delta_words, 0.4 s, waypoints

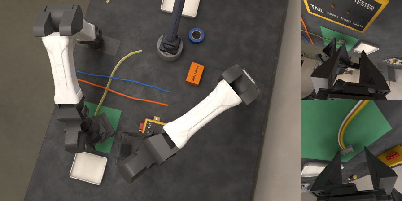R -195 945 69, 36 90 -26, 79 -14 59, 60. L -64 856 0, -54 83 10, -10 5 -99, 50. Camera 968, -1 98 18, 100 1 0

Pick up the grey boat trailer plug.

R right 16 down 1 away 14 ccw 16 open 1 L right 0 tipaway 0
